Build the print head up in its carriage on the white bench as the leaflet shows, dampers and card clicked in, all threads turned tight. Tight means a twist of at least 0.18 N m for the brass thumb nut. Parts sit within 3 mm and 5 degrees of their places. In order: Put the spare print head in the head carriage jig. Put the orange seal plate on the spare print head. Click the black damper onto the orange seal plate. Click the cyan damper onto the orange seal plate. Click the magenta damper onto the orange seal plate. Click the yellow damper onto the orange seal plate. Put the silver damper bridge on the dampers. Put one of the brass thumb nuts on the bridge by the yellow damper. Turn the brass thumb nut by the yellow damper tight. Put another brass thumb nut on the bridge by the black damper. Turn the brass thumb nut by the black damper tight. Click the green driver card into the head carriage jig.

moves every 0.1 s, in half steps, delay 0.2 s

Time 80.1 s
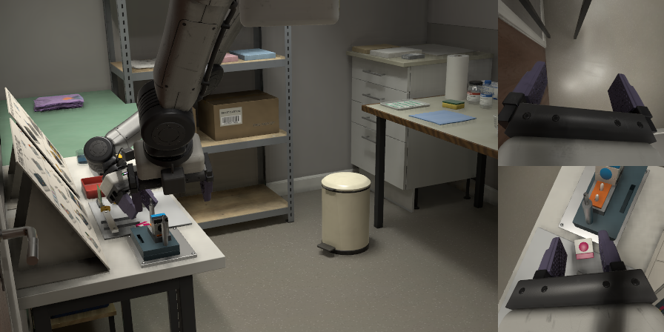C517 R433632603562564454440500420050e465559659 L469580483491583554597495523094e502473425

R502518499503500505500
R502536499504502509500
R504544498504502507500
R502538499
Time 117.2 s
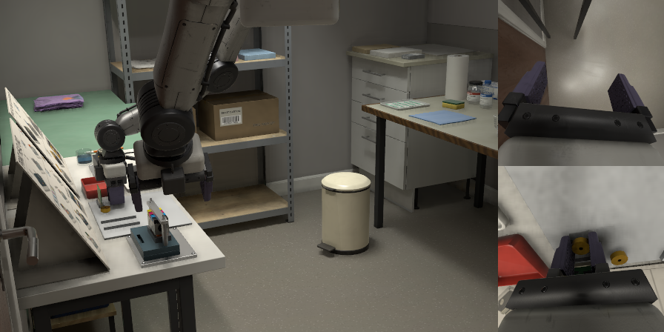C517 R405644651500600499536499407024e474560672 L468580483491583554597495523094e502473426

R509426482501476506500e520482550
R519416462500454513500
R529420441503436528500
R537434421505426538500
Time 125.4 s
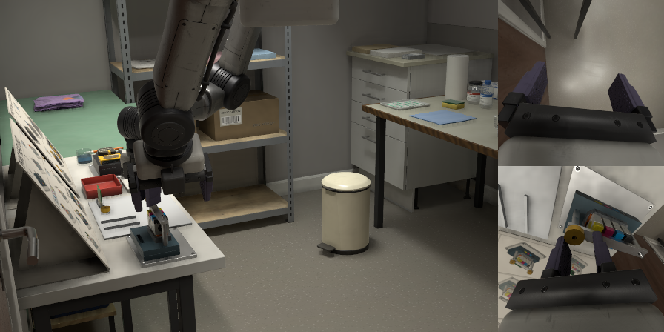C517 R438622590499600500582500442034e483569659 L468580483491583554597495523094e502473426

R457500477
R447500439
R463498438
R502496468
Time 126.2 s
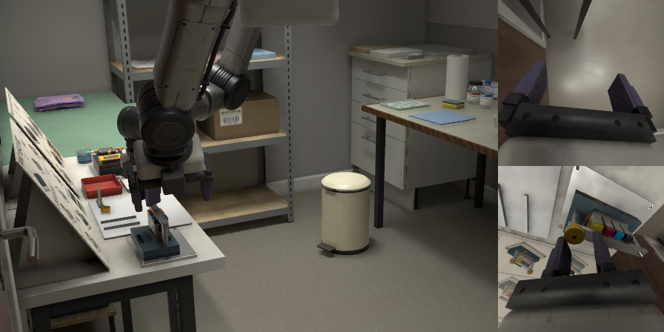C517 R438622590499600500582500442034e483569659 L468580483491583554597495523094e502473426

R457498477
R445498438
R462496436
R500496464
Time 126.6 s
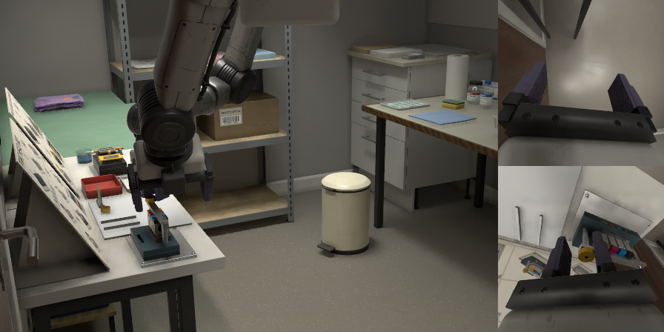C517 R440622597501600500582499443034e485567665 L469581483492583555597495523094e502473425

R543502523
R555502562
R537502564
R502502535
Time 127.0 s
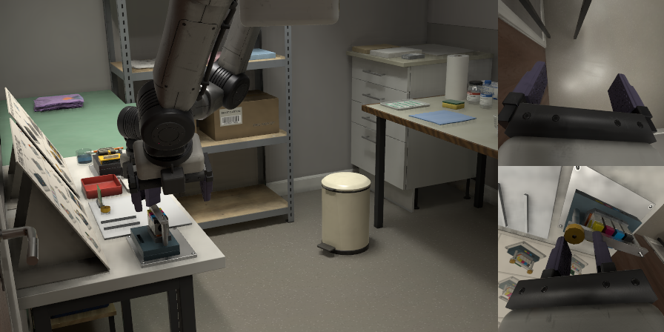C517 R438622590499600499582500443034e483568659 L468580483491583554597495523094e502473426

R476500492
R478502464
R483500466500500500467
hold
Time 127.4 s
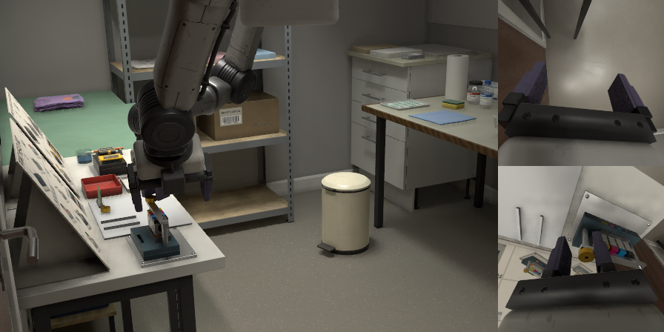C517 R441622598500600500582500443034e486567666 L469580483491583555597495523094e502473425

R503500501
hold
hold
hold
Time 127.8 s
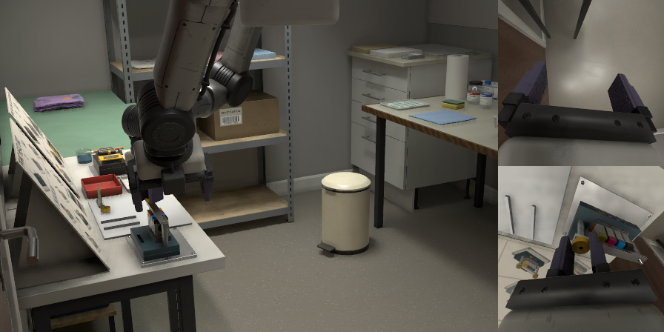C517 R439622594500600500582500443025e484568662 L468580483491583554597495523094e502473425

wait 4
R500502500
hold
hold
R500502500500524500500
R500502500500548500500
R501502502500562500500
R500502500500560500500
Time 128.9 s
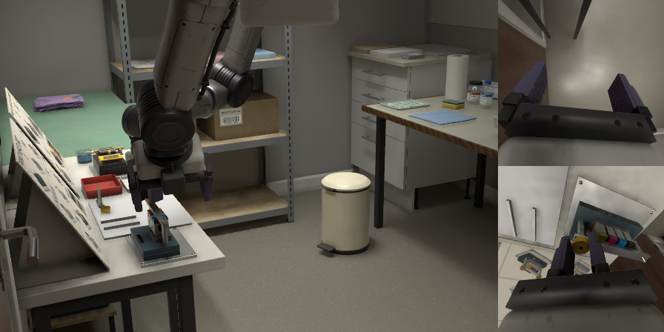C517 R439622594500600500576500435025e484568661 L468580483491583554597495523094e502473425

R500502500500540500500
R500502500500520500500
hold
R500502500500504500500
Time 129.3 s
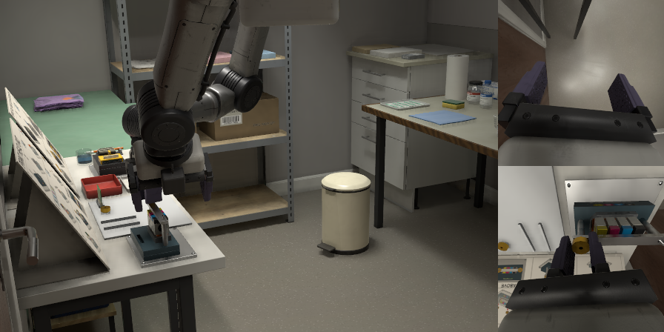C517 R439622594500600500552500414025e490571658 L468580483491583554597495523094e502473425

R500502500500508500500
R500502500500530500500
R500502500500554500500
R500502500500568500500
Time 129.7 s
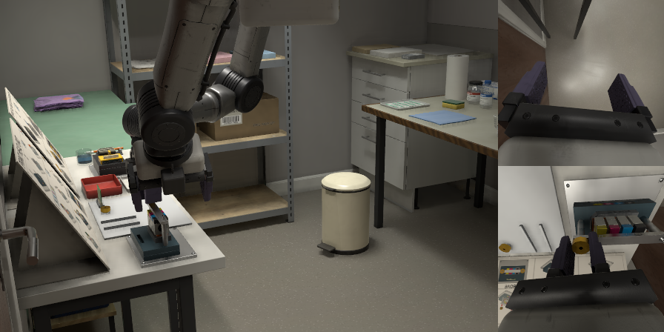C517 R439622594500600500548500412025e490571657 L468580483491583554597495523094e502473425

R500502500500572500500
R500502500500570500500
R500502500500570500500e531510469
R500500500500572500500
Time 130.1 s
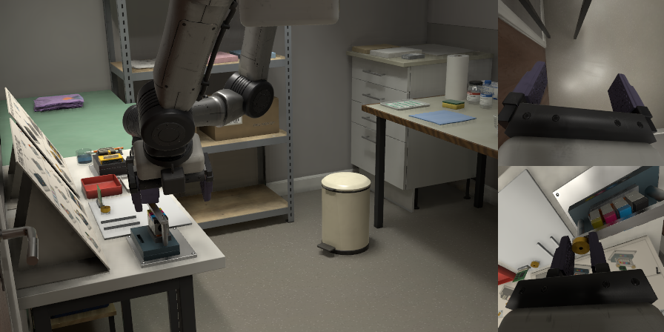C517 R439622594500600500504500400025e497574652 L468580483491583554597495523094e502473425

R500500500500566500510
R500500500500542500508
hold
hold
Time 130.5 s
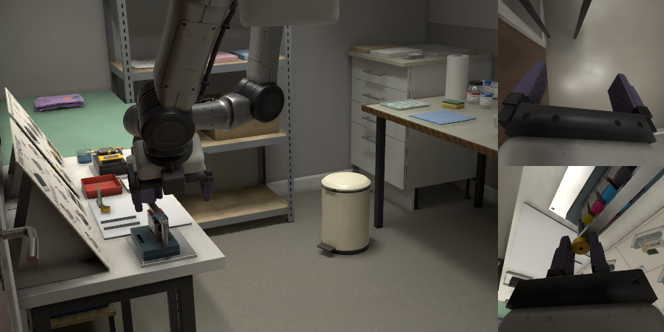C517 R439622594500600500459500409025e503575645 L468580483491583554597495523094e502473425

hold
R500500500500502500500
hold
hold
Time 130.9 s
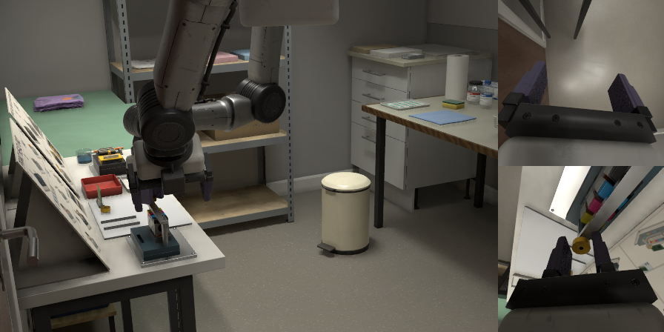C517 R439622594500600500456500410033e504576644 L468580483491583554597495523094e502473426

R500482500
R496464504499502503500
R478460522497514508500
R457468544496526515504
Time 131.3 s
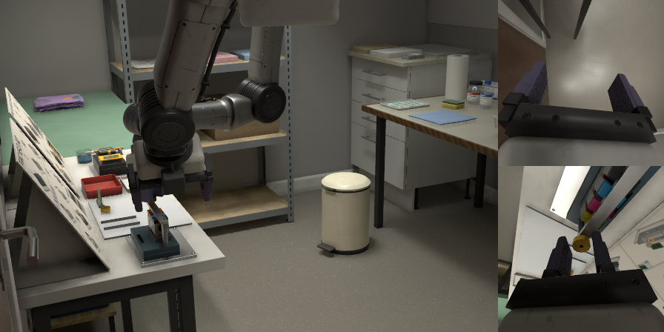C517 R439620594500600500456500410033e504576644 L468580483491583554597495523094e502473425

R432480570489538528500
R414492588486544538507
R409508599487548527500e494496532
R410522601491548504503
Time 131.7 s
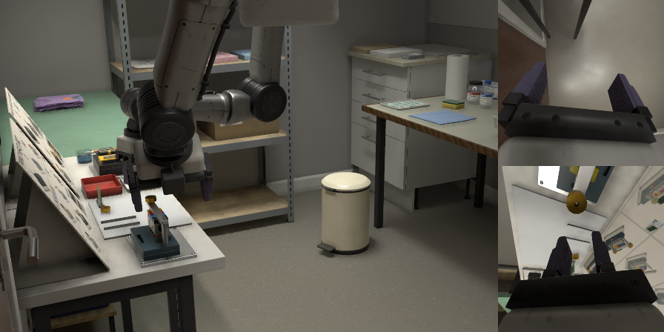C517 R428614604485599496439487422035e505575647 L468580483491583554597495523094e502473425

R412536602496548479500
R423548596500544464500
R436560579503540465500
R453566559503532479500
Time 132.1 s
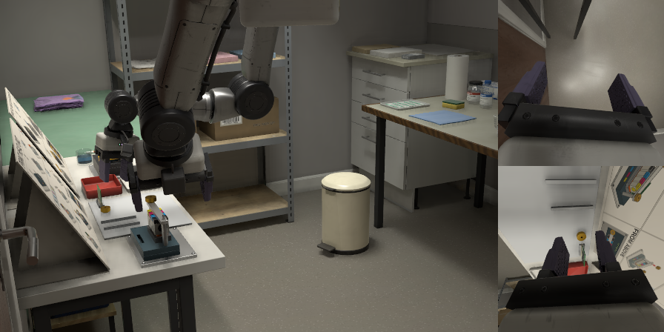C517 R410620625486599497416486447042e498574650 L469580483491583554597495523094e502473426

R476562532502518490500
R490548516
R497528504
hold
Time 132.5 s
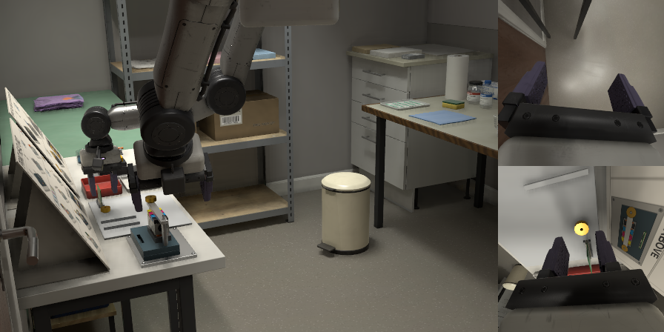C517 R401632635500600499407500464042e481570648 L468580483491583554597495523094e502473426

hold
hold
R500518500502500499500
R500536500
R499544498
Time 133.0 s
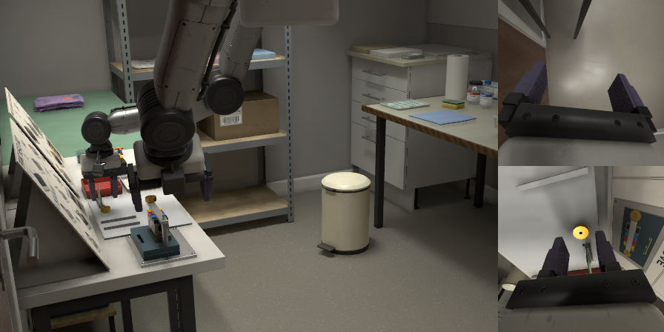C517 R401635635499600500407499464042e480570647 L468580483491583554597495523094e502473426

R500538500
R500524500
hold
hold
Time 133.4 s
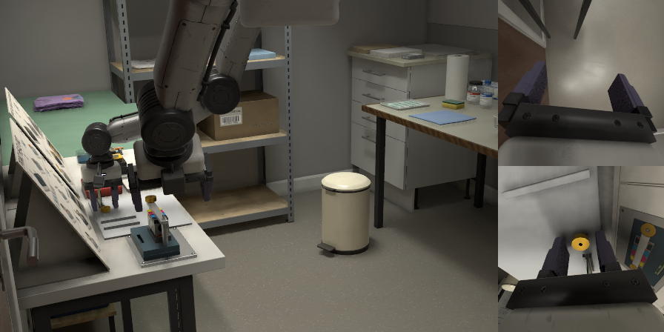C517 R401643635500600501407500464042e477569645 L468580483491583554597495523094e502473426

R500498500500500500460
R502500499499500498460
R500500500499500498460
R500500500500500500460
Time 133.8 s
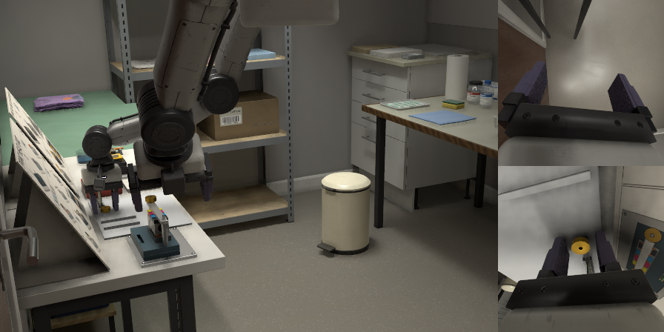C517 R401643635500600501407500464042e477569645 L468580483491583554597495523094e502473426

hold
hold
hold
hold
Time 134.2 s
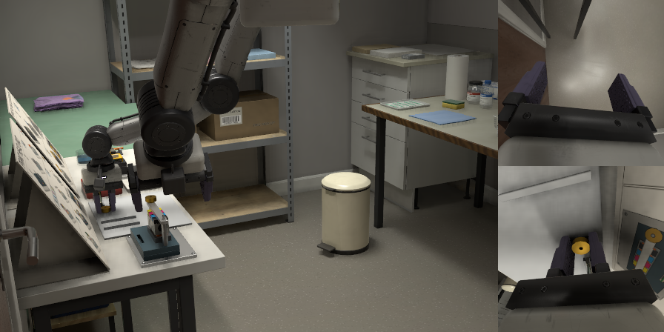C517 R401644635500600500407500464025e477569645 L468580483491583554597495523094e502473426

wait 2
R499474498500498500500
R502448495500490500500
R509428487499462503500e529506532
R519422475498432505500e532504547
R524428463499412512500
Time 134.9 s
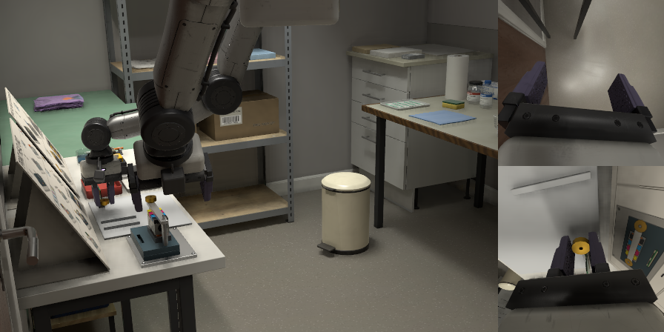C517 R401637634500600500409500459025e479569646 L468580483491583554597495523094e502473426

R527442455499406516500
R529456450500404522500
R530462449504404525500
R533468445506404526500
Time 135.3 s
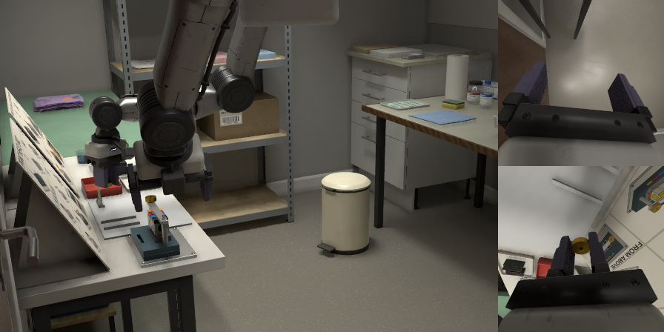C517 R406623627490600497450493414025e486570656 L468580483492583554597495523094e502473425

R536474442510406524500
R538478441514406520500
R539480438519406515500
R542484437522406509500
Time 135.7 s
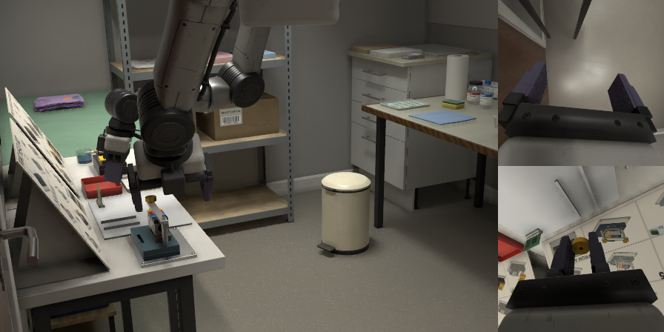C517 R414616615476597491517495402025e491569665 L468580483492583555597495523094e502473425

R546488435525406501500
R548490434526406494500
R548490434525406488500
R553492431523406484500
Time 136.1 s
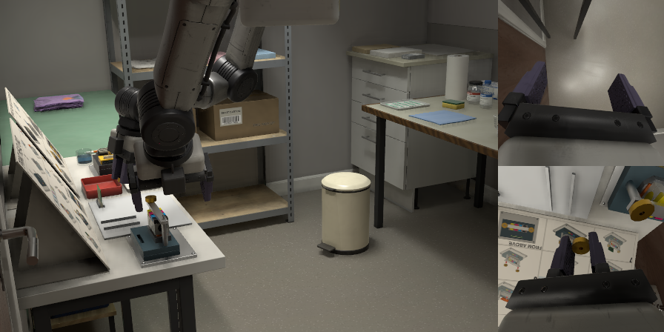C517 R423613602478597491575511435025e486566670 L468580483491583554597495523094e502473425

R555494426520406481500
R558496420515406481500
R562496413511406486500
R565498410506416490500
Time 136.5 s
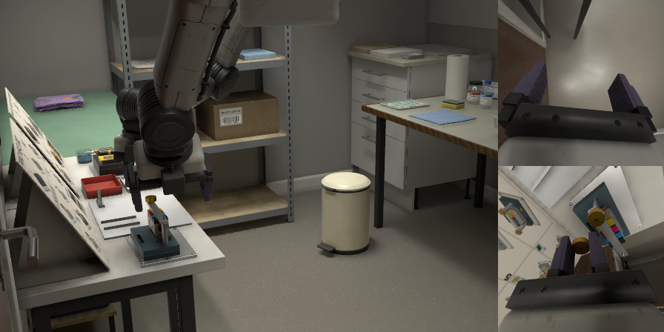C517 R434612588493600497600507498025e475563664 L468580483491583554597495523094e502473425

R562500413504434494500
R547504432501460497500
R530512458
R514528484
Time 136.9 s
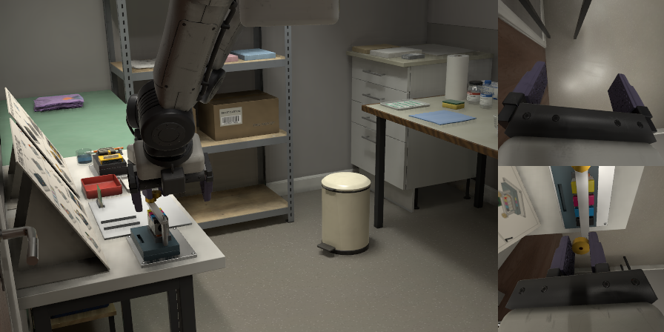C517 R447612570500600500586500551025e467562652 L468580483491583554597495523094e502473425

R504536494
R498526501
hold
R500500500
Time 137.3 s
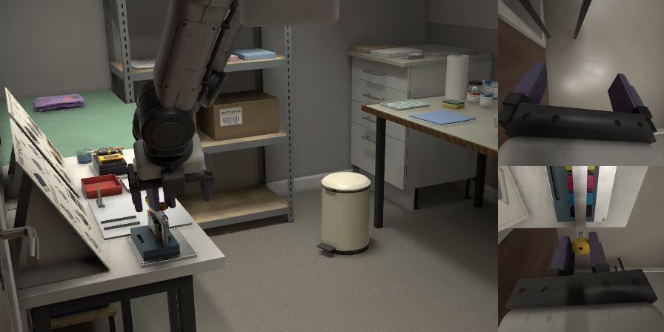C517 R450617567500600500585500553025e468564646 L468580483491583554597495523094e502473426

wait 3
R500502500
R502506499
R502508499
R502508499
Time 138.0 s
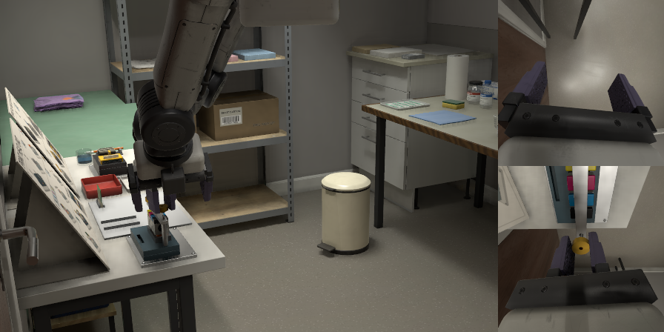C517 R450618567500600500585500553025e468564646 L468580483491583554597495523094e502473425

R500510500
R500512500
R500512500
R500510500
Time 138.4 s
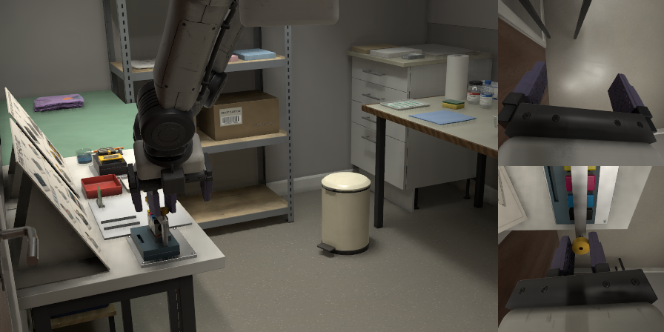C517 R450620567500600500585500553025e469564646 L468580483491583554597495523094e502473425

R502508499
hold
R500500500
R500498500
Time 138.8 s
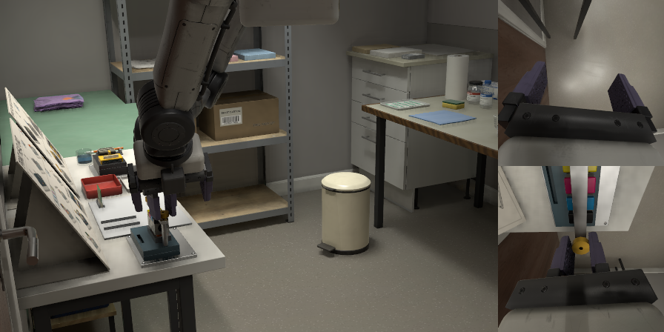C517 R450621567500600500585500553025e469564646 L468580483491583554597495523094e502473426

hold
hold
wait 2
R502496499500544500500
R502496499500590500500
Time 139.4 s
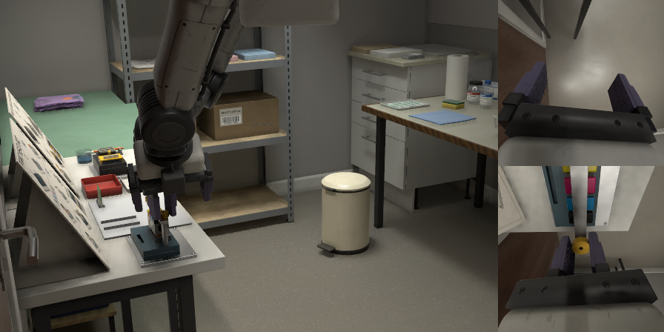C517 R450621567500600500585500553025e469564646 L468580483491583554597495523094e502473425

R502496499500614500500
R502496499500608500510
R502498499500570500509
R502498499500528500500
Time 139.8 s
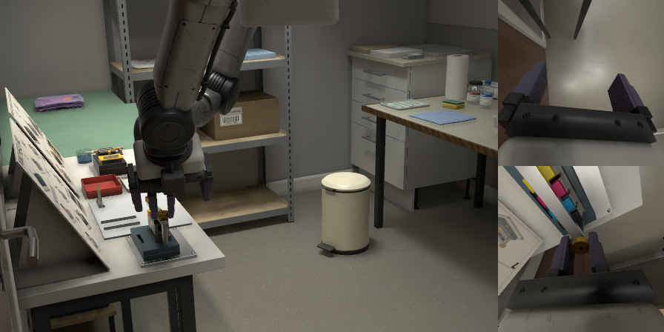C517 R450621567500600500600500495025e477569644 L468580483491583554597495523094e502473425

hold
hold
hold
R500500504
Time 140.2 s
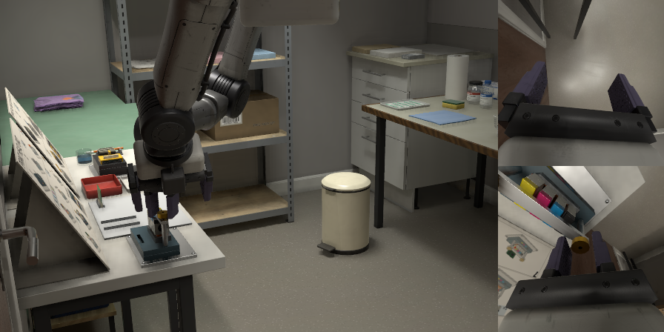C517 R450621567500600500597500474034e482571642 L468580483491583554597495523094e502473425

R500502522
R499502534
R487502493
R478502437499500498500
R489500429
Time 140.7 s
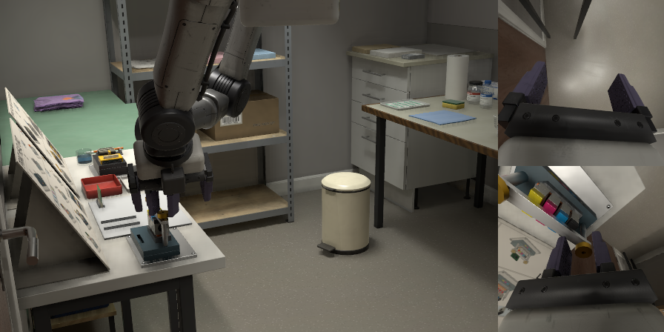C517 R450621570500600500597500474034e483571645 L468580483491583554597495523094e502473425

R514498471
R534500537
R529500577
R513502572
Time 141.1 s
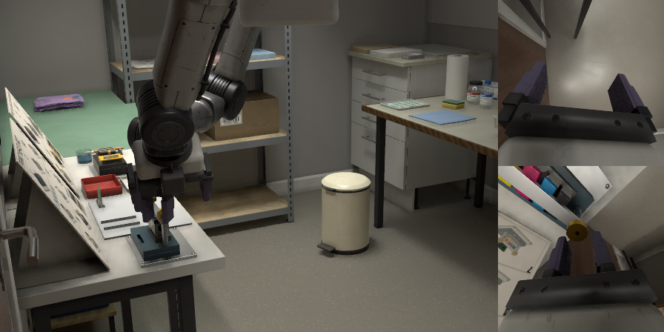C517 R450621561501600500597499474034e481571636 L468580483491583554597495523094e502473425

R487502529
R468500462
R469498424
R490498431
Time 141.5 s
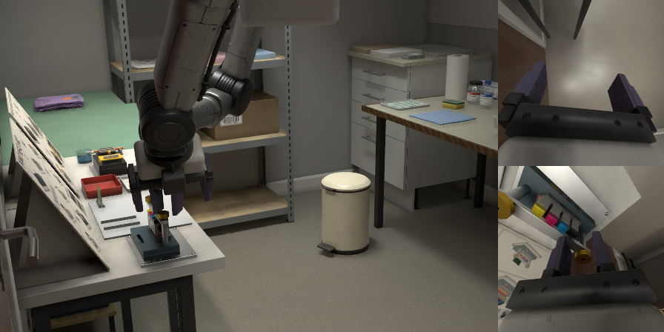C517 R451622572500600500597500474034e484571647 L469580483492583555597495523094e502473426

R515498472
R534502537
R530500579
R512502570
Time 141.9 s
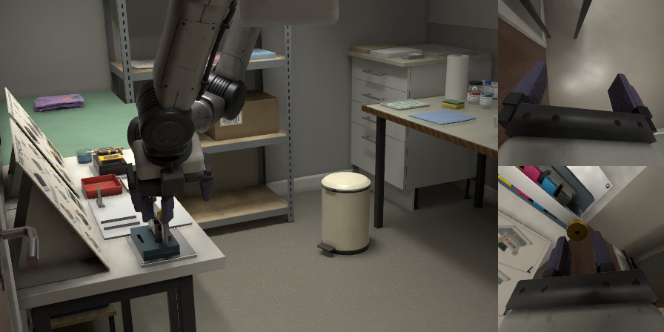C517 R449621561500600500597500474034e481571636 L468580483491583554597495523094e502473425

R487502529
R468500462
R471498423
R490498431
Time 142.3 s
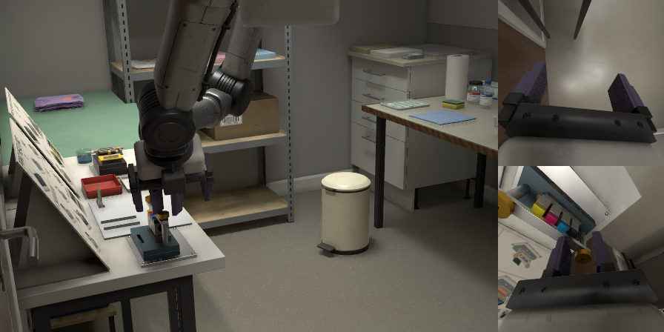C517 R451622572500600500597500474034e484571647 L469580483492583555597495523094e502473426

R515498472
R535500539
R529500577
R512502570
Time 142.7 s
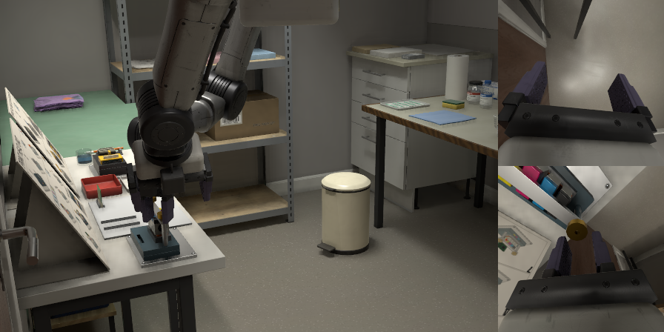C517 R450621561501600500597499474034e482571636 L468580483491583554597495523094e502473426

R487502529
R467500465
R470498426
R490498431
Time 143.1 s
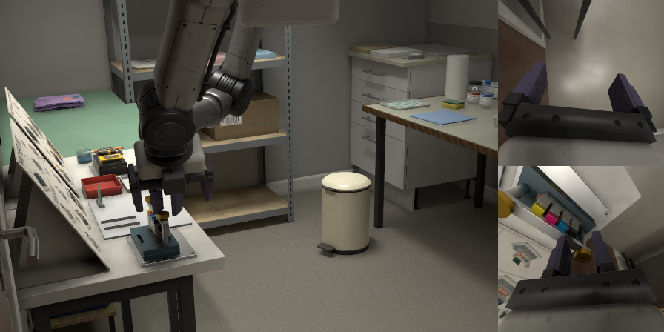C517 R451622572500600500597500474034e484571647 L469580483492583555597495523094e502473426

R514498471e499500480
R533500535
R529500577
R513502572
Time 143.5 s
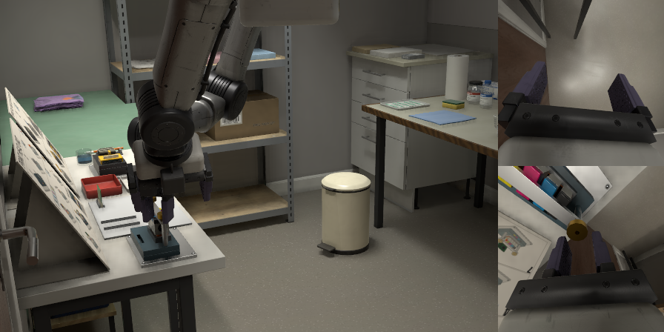C517 R450621561501600500597499474034e481571636 L468580482491583554597495523094e502473425

R487502529
R469500464
R471500423
R490498431
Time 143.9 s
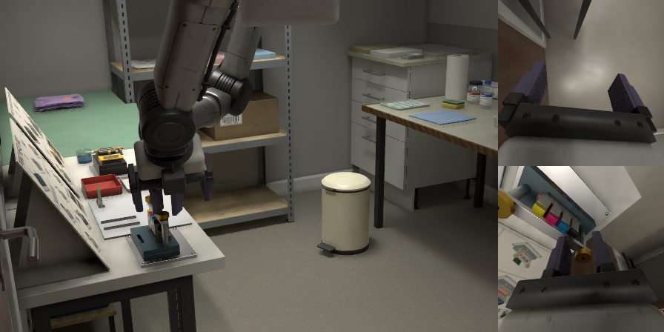C517 R451622572500600500597500474034e483571647 L469580483492583555597495523094e502473426

R515496472
R535500539
R529502577
R512502570
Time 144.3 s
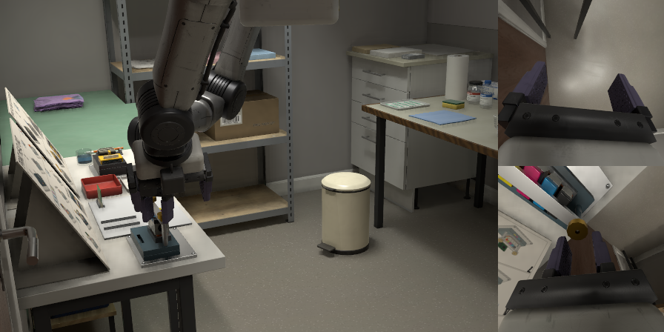C517 R450621561500600500597500474034e481571637 L468580483491583554597495523094e502473425

R487502529
R466500463
R471500423
R490498431
